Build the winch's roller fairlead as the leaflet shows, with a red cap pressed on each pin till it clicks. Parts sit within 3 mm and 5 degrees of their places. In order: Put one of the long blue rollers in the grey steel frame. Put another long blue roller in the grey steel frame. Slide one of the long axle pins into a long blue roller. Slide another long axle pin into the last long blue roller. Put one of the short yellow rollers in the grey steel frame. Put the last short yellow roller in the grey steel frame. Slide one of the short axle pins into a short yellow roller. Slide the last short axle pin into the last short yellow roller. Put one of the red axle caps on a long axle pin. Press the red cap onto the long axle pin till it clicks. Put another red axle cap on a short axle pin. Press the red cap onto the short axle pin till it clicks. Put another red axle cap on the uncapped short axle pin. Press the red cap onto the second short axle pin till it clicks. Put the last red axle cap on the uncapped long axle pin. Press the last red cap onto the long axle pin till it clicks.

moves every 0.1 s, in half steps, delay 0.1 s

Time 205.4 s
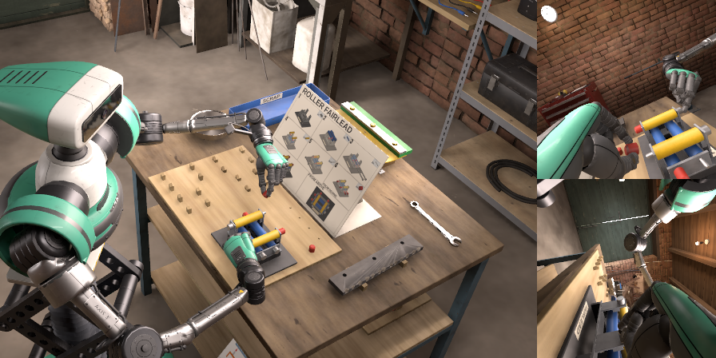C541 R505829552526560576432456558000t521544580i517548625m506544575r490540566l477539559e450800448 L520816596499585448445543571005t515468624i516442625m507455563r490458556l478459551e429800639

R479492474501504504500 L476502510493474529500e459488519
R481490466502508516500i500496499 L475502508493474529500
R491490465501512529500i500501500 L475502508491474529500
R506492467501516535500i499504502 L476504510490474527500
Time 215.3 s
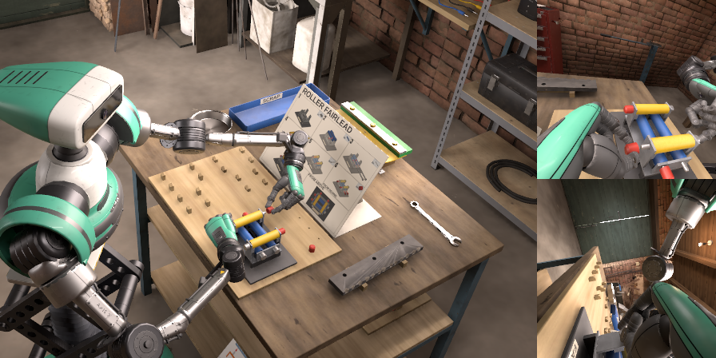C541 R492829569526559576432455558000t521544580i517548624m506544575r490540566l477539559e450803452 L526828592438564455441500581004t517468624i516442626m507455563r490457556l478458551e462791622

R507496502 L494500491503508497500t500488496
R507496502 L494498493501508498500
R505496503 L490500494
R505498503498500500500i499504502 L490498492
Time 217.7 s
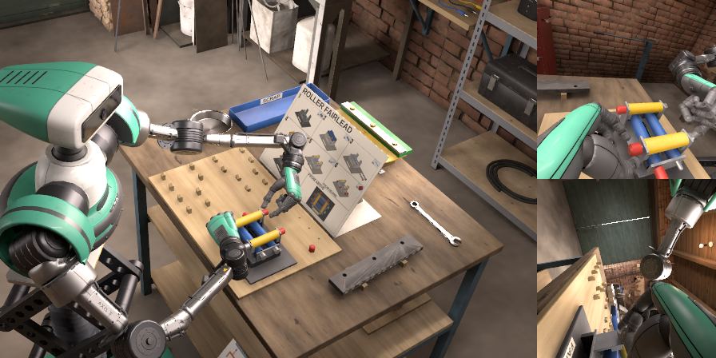C541 R493828569525560576431456557000t521544580i517547624m506544575r490540566l477539559e451802454 L524828591437565459445500584014t515474624i515432626m507457569r490460561l478460555e462791622

Ri500500499 L489504523r500500504l500500502
Ri500500499 L486502512m500500502
R509500502 L488502503m500500502r500500502l500500502
R511500503 L493500498i500501499
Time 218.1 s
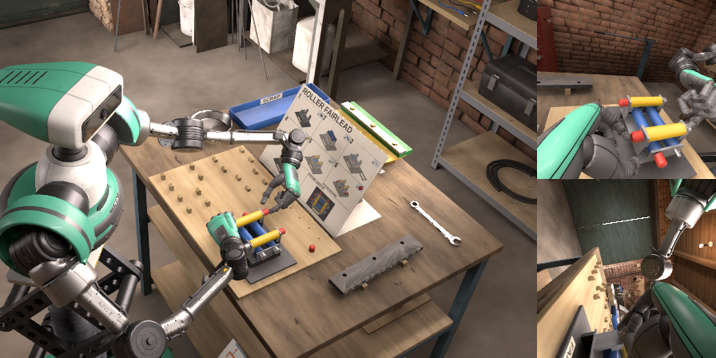C541 R493828569525560576431456557000t521543580i518545623m506544575r490540566l477539559e451802454 L522829595437566459445500584015t515474624i514431626m506457573r490460565l478460558e460792624

R512500505i499503501 L493500496
R514500507i499504501 L490500494i501504499l501500501
R517500508i499501500 L488502493
R519500510i499502500 L488502493i501506499
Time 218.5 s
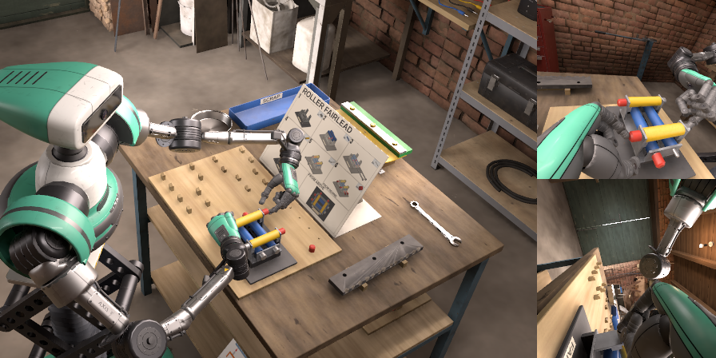C541 R493828569524560576431456557000t521543580i518546624m506544575r490540566l477539559e451802454 L522829595437566459445500583016t515474624i514429625m506457574r490460566l478461559e459792625

R519500512i499500500 L485502491
R521500511 L485504491i502508499
Ri500501500
R520500507i499502501 L491506496i502509499
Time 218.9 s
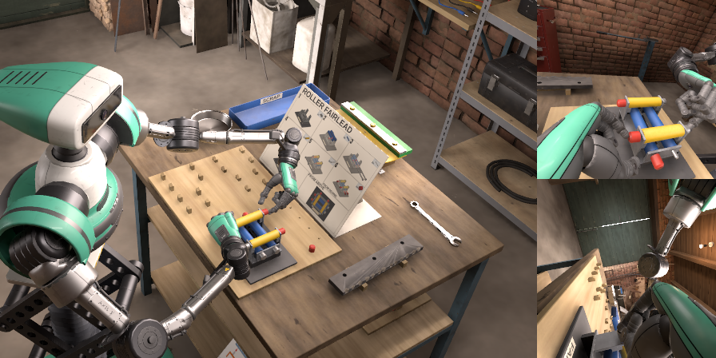C541 R493828570523560576431455556000t521543580i518545624m506544575r490540566l477539559e452802455 L521828594438567458443500582016t515474624i514429625m506457574r490460566l479461559e457793626

R514500505 L498504500i502510499
R509500504i499503501 L505504505i502511499
R504500501i499503501 L511504510
R502500500 L511502512i502510499
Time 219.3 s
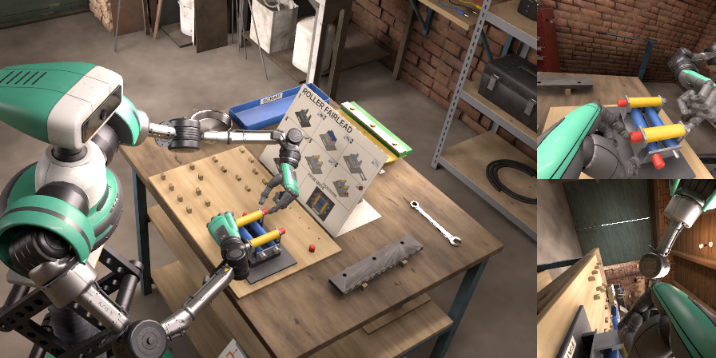C541 R493828569524560576431456557000t521544580i517547624m506544575r490540566l477539559e451802454 L522828594437566458444500583015t515474624i514431626m506457574r490460566l479461559e459792625

hold
Li499497500
Li499493501
hold
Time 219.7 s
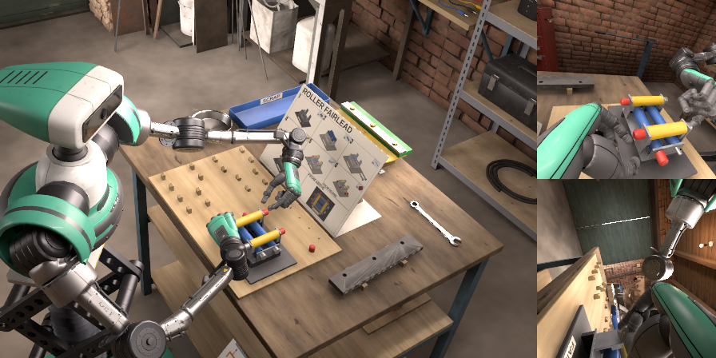C541 R493828569525560576431456557000t521544580i517548625m506544575r490540566l477539559e451802453 L523829596437566459445500584011t515474624i516440625m506457574r490460566l479461559e462790623

L502498501t500502500i499494500
L512490507
L522476515
L528458513500504494500
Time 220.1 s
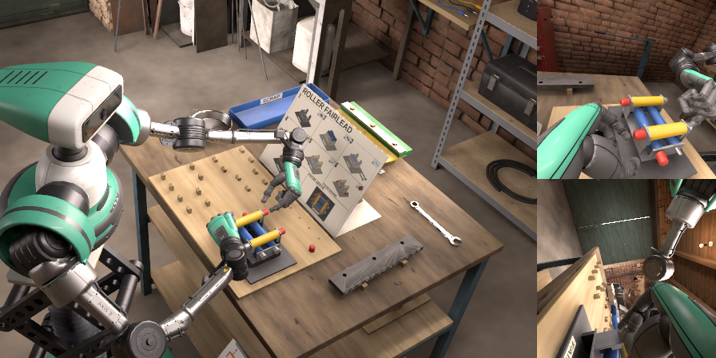C541 R493828569525560576431456558000t521544580i517548625m506544575r490540566l477539559e451802453 L524828596436565459445500584016t515475624i515432625m506457574r490460566l479461559e463790623

L527448508500508485500
L522458496500512475500
L518476489500514469500
L515492486500516467500
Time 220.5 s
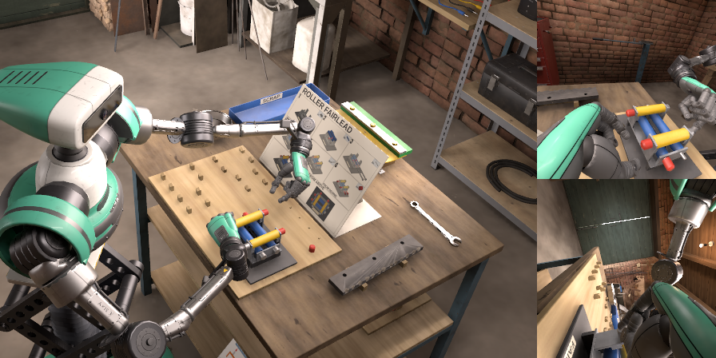C541 R493828569525560576431456558000t521544580i517548625m506544575r490540566l477539559e451802453 L529820598441571462450505586017t515476624i515431625m506457574r490460566l479461559e468784621

L515498486499518465500
L514500484499518465500
L514500484499518465500e493502504
L514502484499516465500
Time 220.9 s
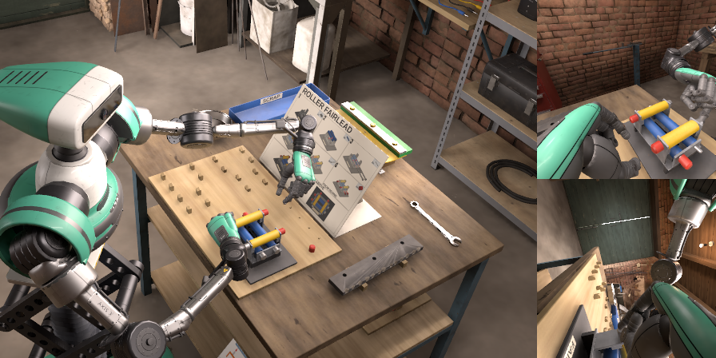C541 R493828569525560576431456558000t521544580i517548625m506544575r490540566l477539559e451802453 L533819595455584468463515592017t515476624i515431625m506457574r490460566l479461559e467784621

L513504484499516465500
L513508484499518465500
L513506484499518465500
Ri499501500 L513506484499516463500
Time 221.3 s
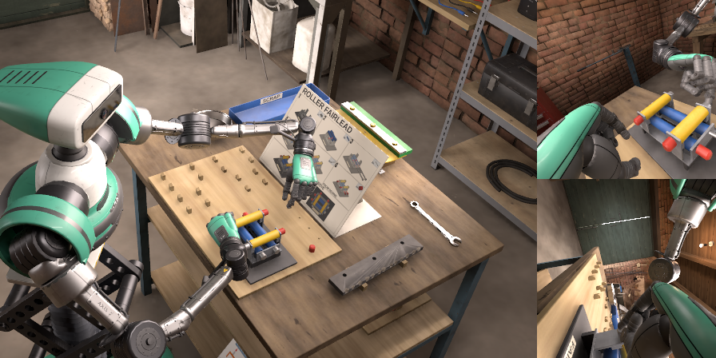C541 R493828569525560576431456558000t521544580i517548625m506544575r490540566l477539559e451802453 L536820592473592472479523595017t515476624i515431625m506457574r490460566l479461559e466786622

L511506485497516464500
L511508485497518466500
Ri500499500 L513508484499518465500
Ri499500500 L514508484499516465500
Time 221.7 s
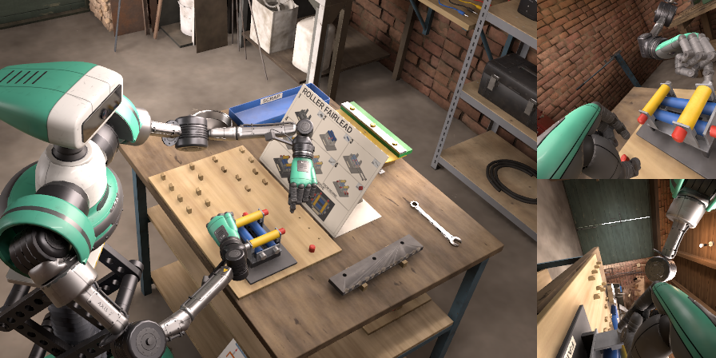C541 R493828569525560576431456558000t521544580i517548624m506544575r490540566l477539559e451802453 L539822588494596472497528596017t515476624i515431625m506457574r490460566l479461559e464789622

Ri500499500 L513508484499516465500
Ri499501500 L513508484499518465500
L513508486499518465500
L513510486499518465500
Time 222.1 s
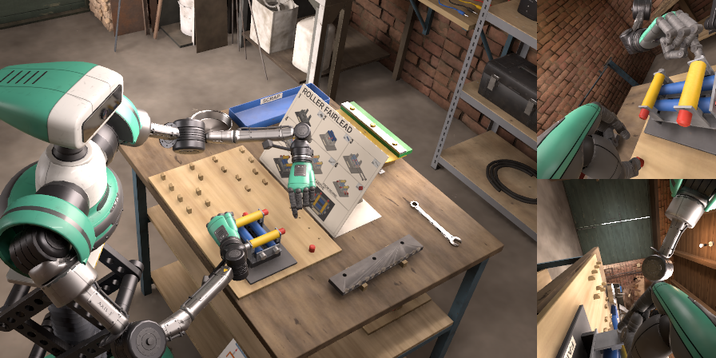C541 R493828569525560576431456557000t521544580i517547624m506544575r490540566l477539559e451802453 L543823585514595471516526595017t515476624i515431625m506457574r490460566l479461559e462791622

Ri499502501 L513510484499516465500
Ri499503501 L513510484499518465500
L513512486499518465500
Ri499501500 L513514486499518465500
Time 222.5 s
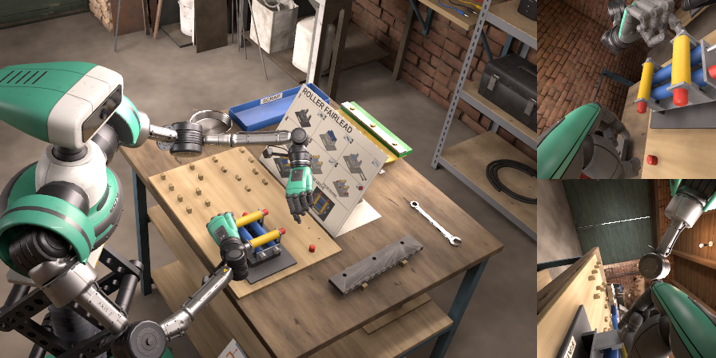C541 R493828569525560576431456558000t521544580i517548625m506544575r490540566l477539559e451802453 L546825582533589468533521592017t515476624i515431625m506457574r490460566l479461559e460794622

L513518486499516465500
Ri499502500 L513522486497516466500
Ri499503501 L513528486497516466500
Ri499504501 L513538486499518465500
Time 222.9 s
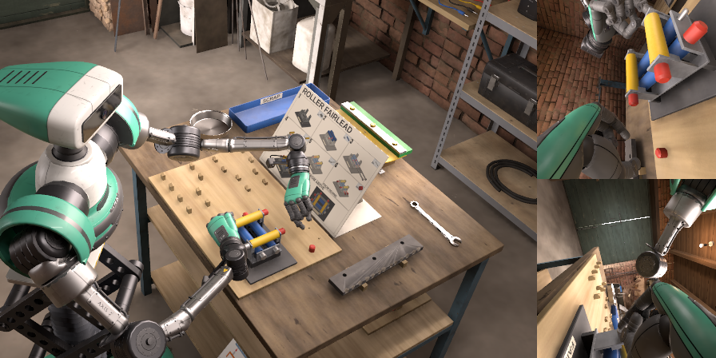C541 R493828569525560576431456558000t521544580i517549624m506544575r490540566l477539559e451802453 L549828579549578462548512587017t515476624i515431625m506457574r490460566l479461559e459797620

Ri500499499 L514548488500516467500
Ri499502500 L508552492501510479500
Ri500496499 L503546497499504490500
Ri501495499 L500528500
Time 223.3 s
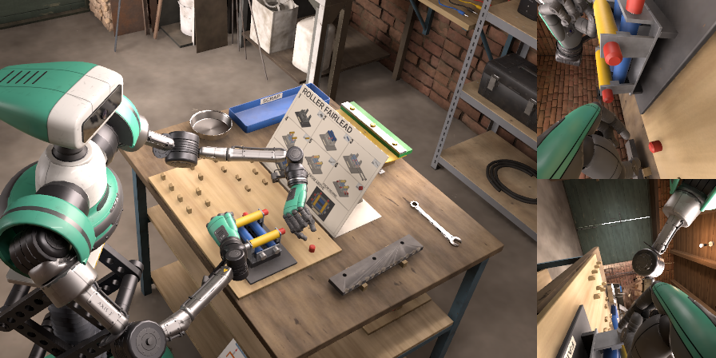C541 R493828569525560576431456557000t521544580i517549624m506544575r490540566l477539559e451802453 L552836576560566456558501581017t515476624i515431625m506457574r490460566l479461559e458800617

Ri501494498
Ri501496498
Ri501495498
hold
L505508497
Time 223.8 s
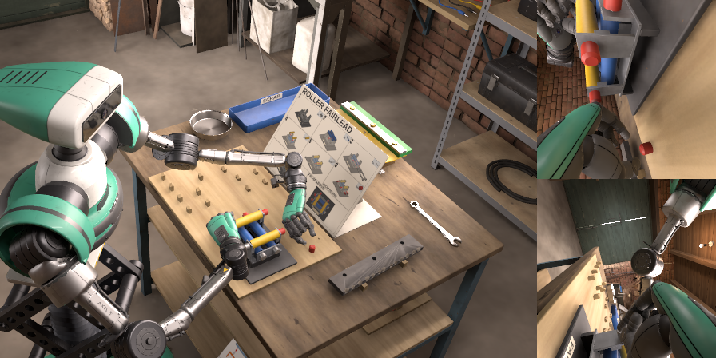C541 R493828569525560576431456557000t521544580i518545623m506544575r490540566l477539559e451802453 L552840576561565455559501581017t515476624i515431625m506457574r490460566l479461559e458801616

Ri500495498 L513520493
L517530487
Ri501496498 L519532487502500500500
L514528490
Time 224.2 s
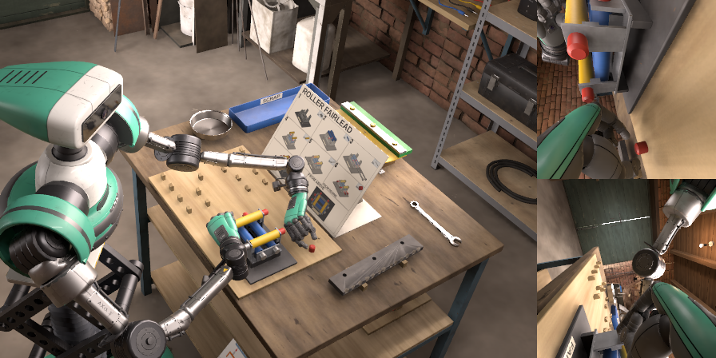C541 R493828569525560576431456558000t521544580i518541622m506544575r490540566l477539559e451802453 L554843575561565455559501581017t515476624i515431625m506457574r490460566l479461559e460800614

hold
hold
Ri499500500
L500500500t500495500i500504500
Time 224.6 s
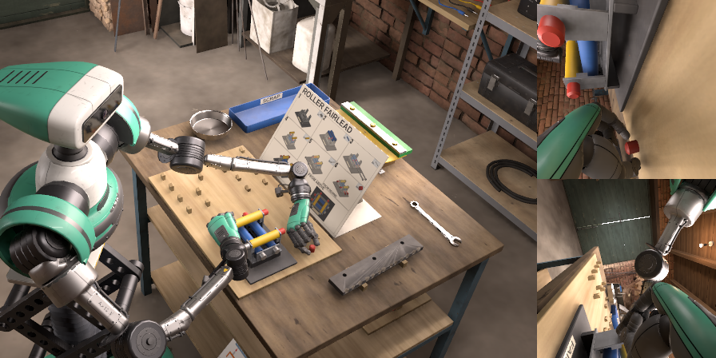C541 R494828569525560576431456558000t521544580i519540621m506544575r490540566l477539559e451802453 L556847573561566456559500581017t515476624i515431625m506457574r490460566l479461559e462799611

hold
Lt500495500
Ri499501500 Lt500496500i500504500
Lt500496500i500504500
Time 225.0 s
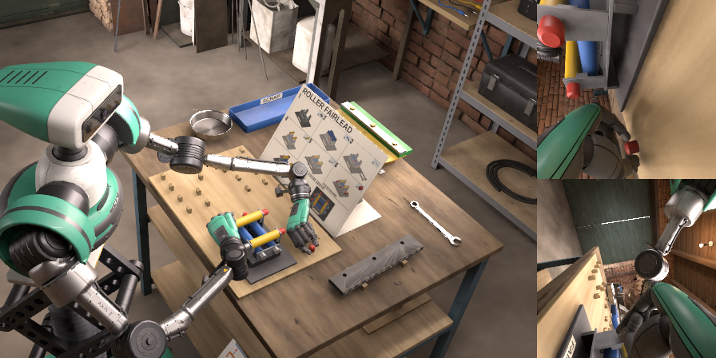C541 R494828569525560576431456558000t521544580i519540621m506544575r490540566l477539559e451802453 L556847573561566456559500581011t515471624i515434625m506457574r490460566l479461559e462799611

Li500504500
Lt500496500i500504500
Lt500500499i500501500
Lt501496499i501504499m500500499r500500499
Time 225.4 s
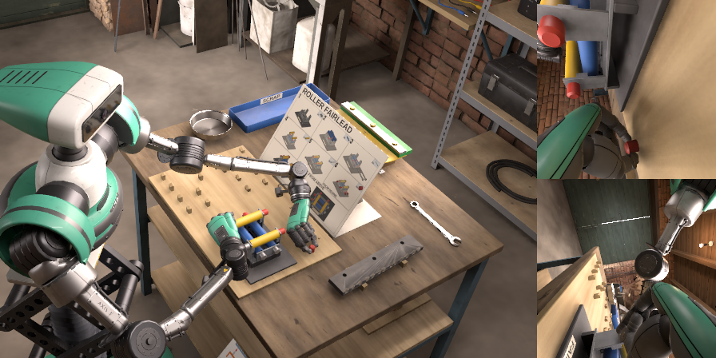C541 R494828569525560576431456558000t521544580i519540621m506544575r490540566l477539559e451802453 L556847573561566456559500581005t515468625i515438626m506457574r490460566l479461559e462799611

Lt501492497i501508497m500500497r500500497l500500497
Ri500499500 Lt501489497i502510497
Lm500500497r500500497
Lm500500497r500500497l501499498
